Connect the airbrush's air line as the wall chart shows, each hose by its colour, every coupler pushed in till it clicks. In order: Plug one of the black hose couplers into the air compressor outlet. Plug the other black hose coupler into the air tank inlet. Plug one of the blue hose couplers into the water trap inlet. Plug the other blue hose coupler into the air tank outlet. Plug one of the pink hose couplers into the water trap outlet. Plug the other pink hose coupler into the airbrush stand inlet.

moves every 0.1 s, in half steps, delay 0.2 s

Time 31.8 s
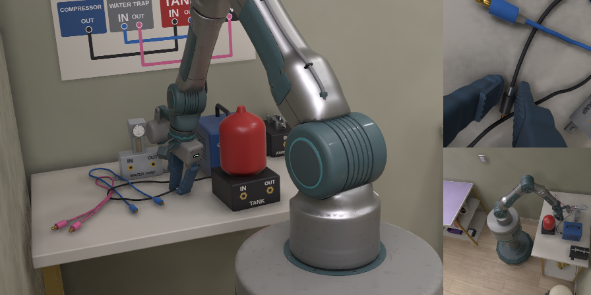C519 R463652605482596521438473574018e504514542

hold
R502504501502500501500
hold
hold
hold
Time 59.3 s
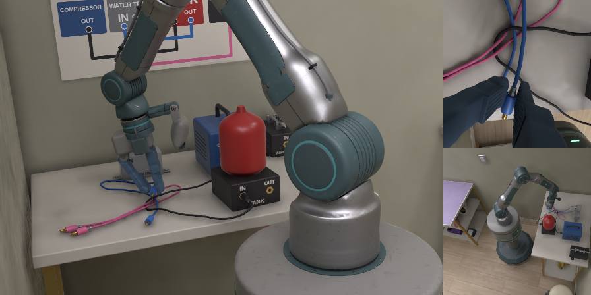C519 R456638571519598498598481496012e494507524

R483496528503558516500
R483496528505558515500
R484496529508558514500
R483496528509556513500
R483496529509556513500
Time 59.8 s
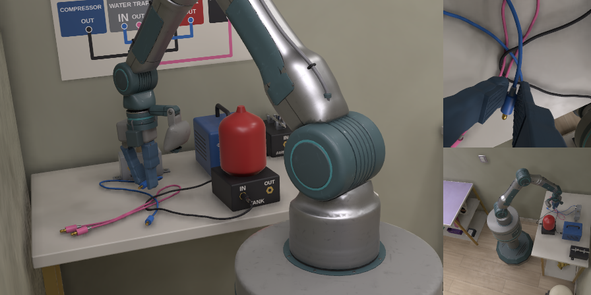C519 R451638578504600495585494448012e496508529

R485496529510558512500
R485496530511558511500
R485496529513558510500
R485496531512558507500
R487496531513558506500
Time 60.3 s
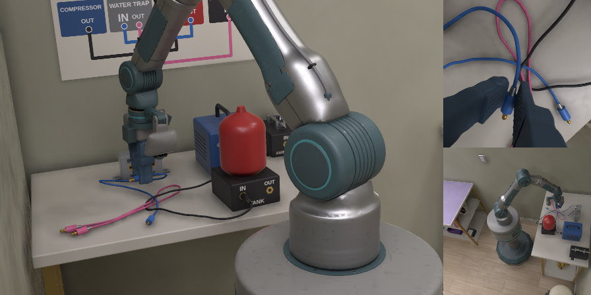C519 R446637586493600506545509411012e498508530

R486496531515556506500
R488496530515556504500
R487496528516558503500
R490496529516560501500
R489496530516558497500
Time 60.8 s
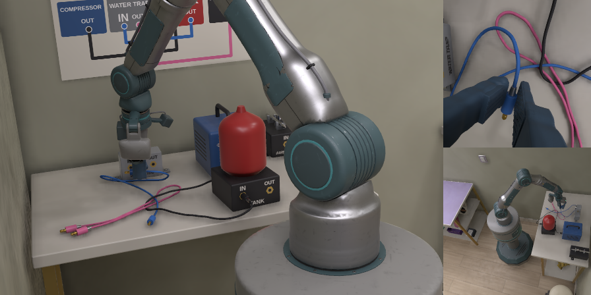C519 R443637595496598521496521402012e494510530

R490496530516558498500
R491496529516558496500
R491498529515558495500
R491500528514558491500
R491504528514558492500
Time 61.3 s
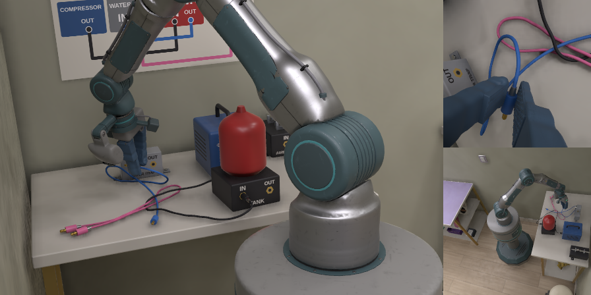C519 R440637603513594532451534420012e486517532

R490510527513558490500
R492516527512558489500
R492530527511556488500
R491536526508552489500
R493534519505538491500
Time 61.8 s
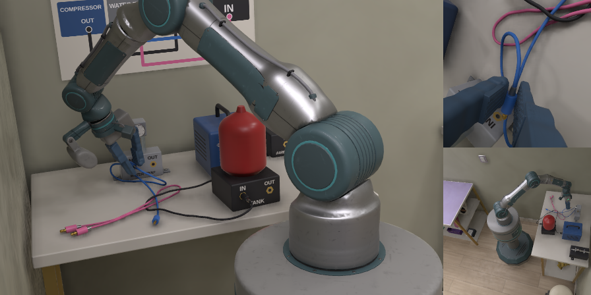C519 R437641610537588528422546457012e475534539

R497522512503524495500
R500510504503512497500
hold
hold
R503496499
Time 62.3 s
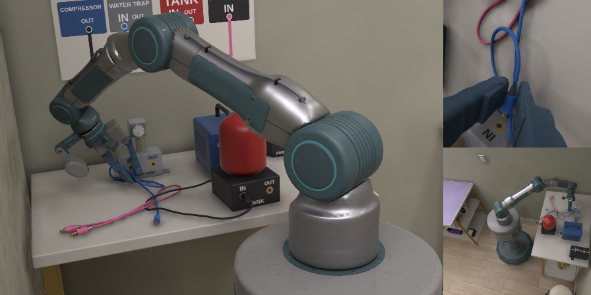C519 R436647613547586522418551476012e470547543

hold
R502496501
R501496503498502499500
R501496509496504499500
R502496513494504498500
R501496515494502498500
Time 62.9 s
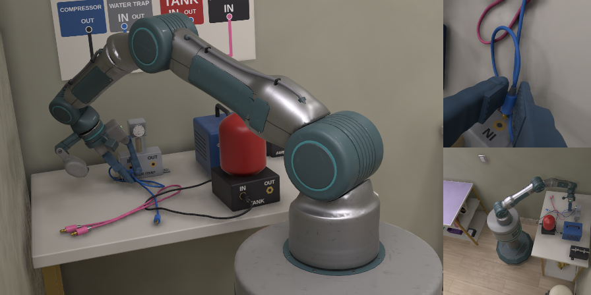C519 R436647614547586521418552476012e469549544

R500494513
R498496512
R496496513
R497498516
R496496520
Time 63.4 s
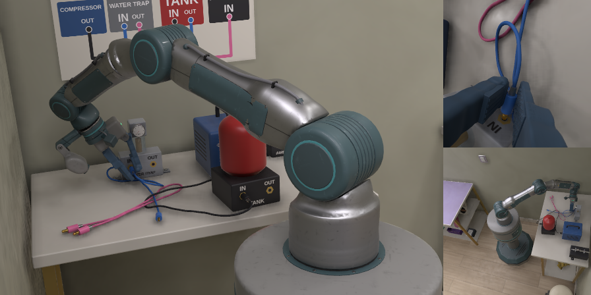C519 R435646618549586517418552475012e469555547

R496496520
R496496520501500503500
R496498520
hold
hold
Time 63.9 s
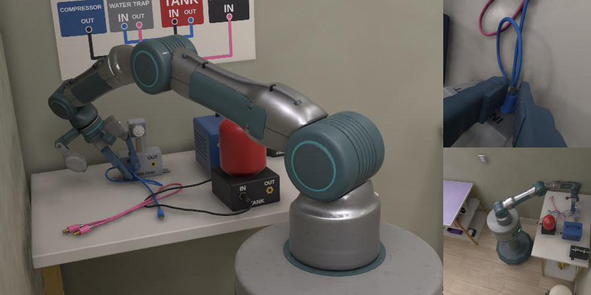C519 R434646620549586517418552476012e469560548

hold
R501496511
R503496505
R504496499
R506496494
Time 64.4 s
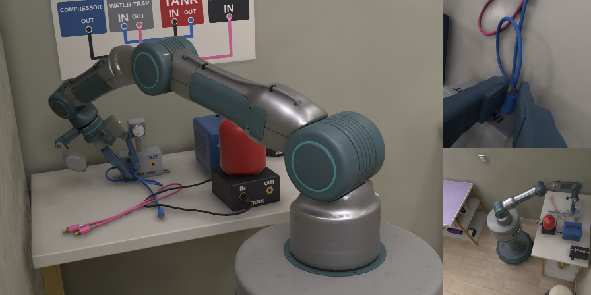C519 R434646620549586516418551476012e469560549

R507496492
hold
hold
R507496492500502500510
R507496492500502500507
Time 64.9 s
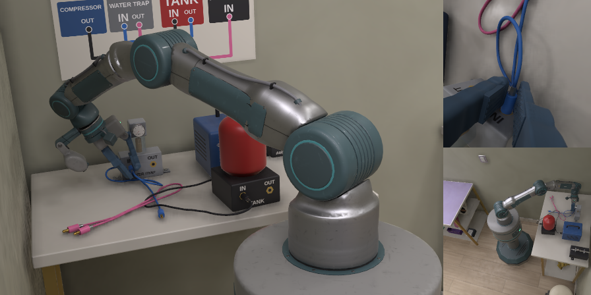C519 R434646620548586518418551475012e469556548

hold
hold
R503496497
R499492496
R497484491
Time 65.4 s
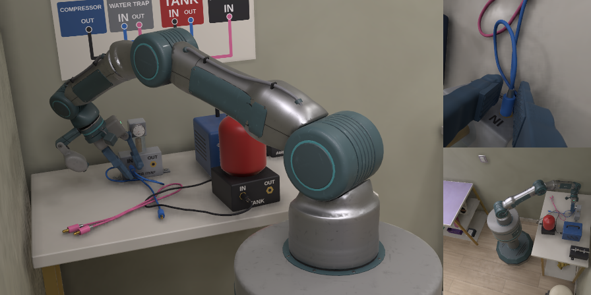C519 R435646619548586517417551476019e469556547

R491470481500496500500
R485460472499490502500
R486462464498478508500
R492470461496466511500
R500480461492454514500
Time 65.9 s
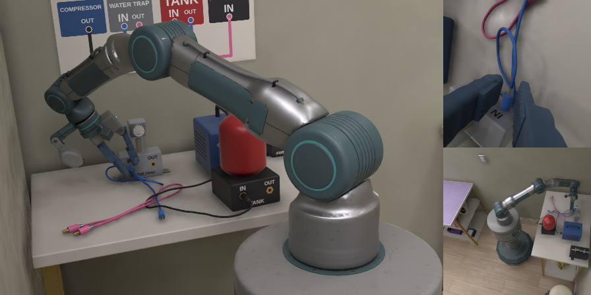C519 R432641616546586519418550472019e469551545

R504486462491448515500
R509490461489446515500
R511492461488446513500
R512494462487446512500
R514496462486448511500
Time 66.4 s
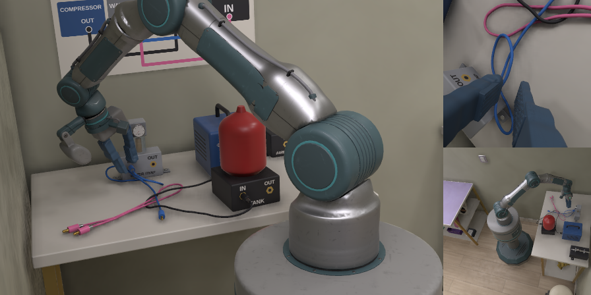C519 R433638605523593528435536433019e479526535

R515496460485448510500
R516496461483446506503
R515496460482446505500
R516496461483446505500
R517496459482446503500
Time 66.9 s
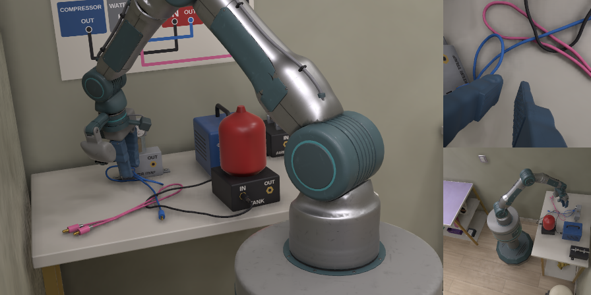C519 R436637597506597522468523408019e487516531

R518498460482446500500
R516498460482446498500
R518498460482446498500
R519496459482446496500
R520496457483446493500
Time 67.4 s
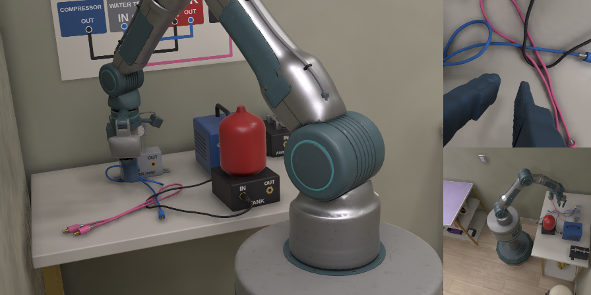C519 R440637586498600506518506402022e493511530

R520496458484446491500
R520496458485446490500
R520498461485446490500
R520498461487446490500
R522500461490446487500
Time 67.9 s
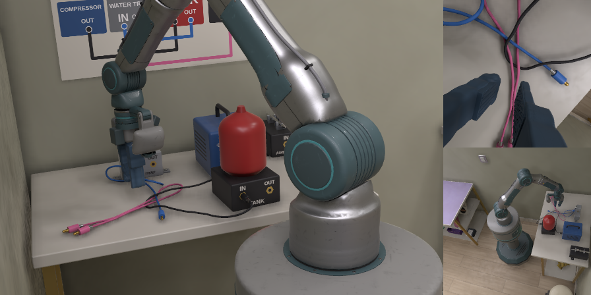C519 R444637576505600492561490421022e493511530

R524500462490446485500
R522504462491446484500
R521508465491448484500
R521516464494450485500
R520522468495454485500
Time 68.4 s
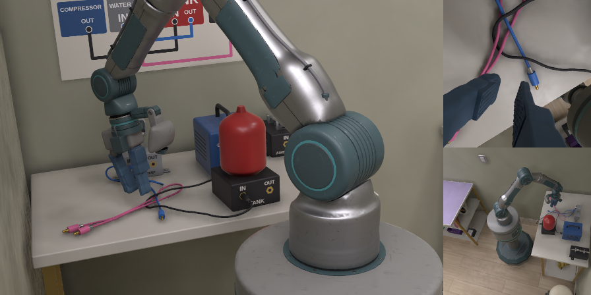C519 R449638568520597489586477455022e490512528

R516522475498464488500
R510516485500476492500
R507506492
R503502495500496500500
R502498498
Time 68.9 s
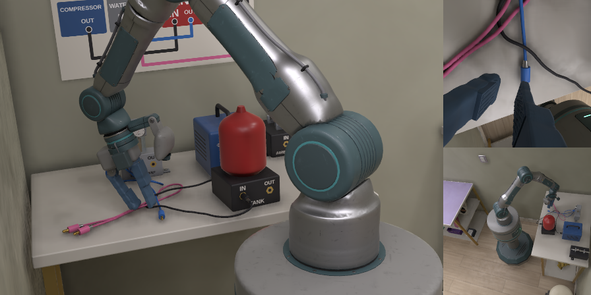C519 R453643563532594495593467484022e485514525

hold
hold
R508500501500492500500
R515502504500484500497
R523504507500472500500
R527506509502462500500
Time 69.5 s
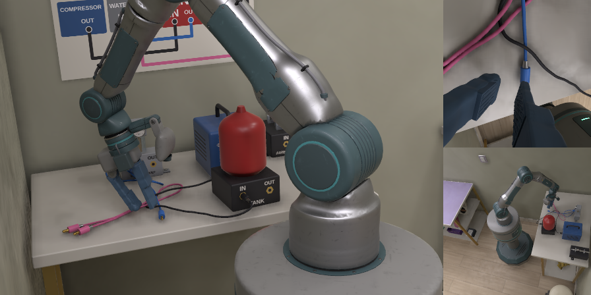C519 R454644563533594496594467490022e485513525

R528512506502464500500
R524518506502472500500
R520524504500484500500
R514526502
R510520499
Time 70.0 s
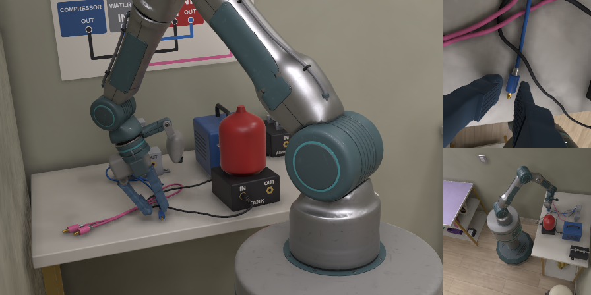C519 R459647565532594504594467513019e486512524

R506512501
R503504505
R500500512
R499500518
R499500522502500500497
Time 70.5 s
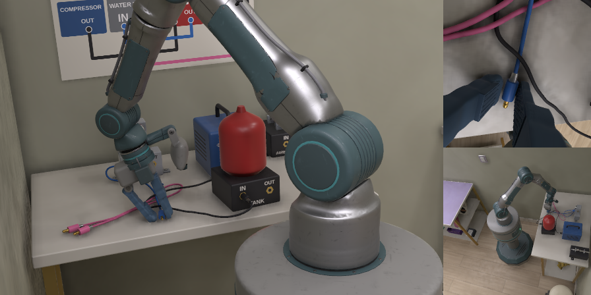C519 R461651566532595505593467515019e485514527

R502504516
R505508509
hold
R504504501500502498484
hold
